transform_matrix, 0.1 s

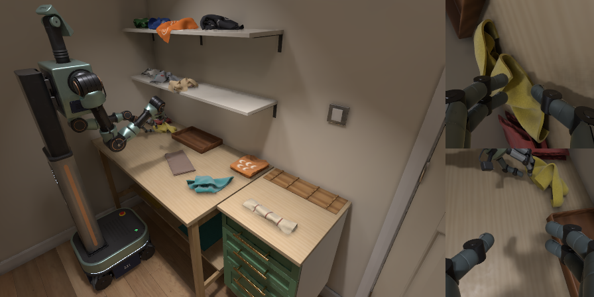R 467 -81 201, 25 62 -74, 97 -16 18, 59, tips 0 -39 146, 12 37 147, -12 37 147. L 557 166 51, 76 -21 -62, -51 41 -76, 26, tips 0 22 145, 12 -21 147, -12 -21 147. Base. Camera -255 -1495 816, 60 65 -48, 72 -69 -3
right matrix: 0.007 0.969 0.245 0.467 0.765 -0.163 0.623 -0.081 0.644 0.183 -0.743 0.201; gripper: 0.059; thumb: 0.000 -0.039 0.146; index: 0.012 0.037 0.147; middle: -0.012 0.037 0.147
left matrix: -0.409 -0.507 0.759 0.557 -0.890 0.406 -0.209 0.166 -0.202 -0.760 -0.617 0.051; gripper: 0.026; thumb: 0.000 0.022 0.145; index: 0.012 -0.021 0.147; middle: -0.012 -0.021 0.147
base: 0.000 0.000 0.000

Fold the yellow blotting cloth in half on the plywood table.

right matrix: 0.007 0.970 0.245 0.467 0.766 -0.163 0.622 -0.081 0.643 0.183 -0.743 0.201; middle: -0.012 0.038 0.147
left matrix: -0.409 -0.508 0.758 0.568 -0.890 0.406 -0.208 0.162 -0.202 -0.760 -0.618 0.047
